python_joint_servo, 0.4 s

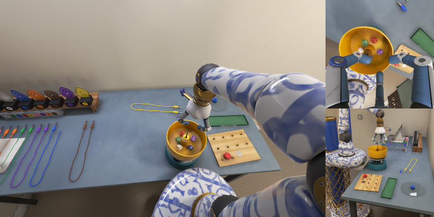R joints -18 -3 10 123 0 59 92, 348 150 253, 2 0 -100, 44 -90 1, 42, tips 0 -29 132, 25 15 132, -25 15 133. Torso joints 586. Base. Head 19 52. Camera 10 175 753, 58 20 -79, 32 -95 0
arm.servo_j([-0.306, -0.044, 0.175, 2.138, 0.000, 1.029, 1.601])
arm.gripper.move(0.042)
arm.move_thumb(0.000, -0.029, 0.132)
arm.move_index(0.025, 0.015, 0.132)
arm.move_middle(-0.025, 0.015, 0.133)
torso.move(0.586)
base.move(0.000, 0.000, 0.000)
head.move(0.328, 0.909)

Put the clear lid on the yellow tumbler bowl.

arm.servo_j([-0.224, 0.181, 0.101, 1.949, -0.034, 0.969, 1.432])
arm.gripper.move(0.044)
arm.move_index(0.026, 0.015, 0.132)
arm.move_middle(-0.026, 0.015, 0.133)
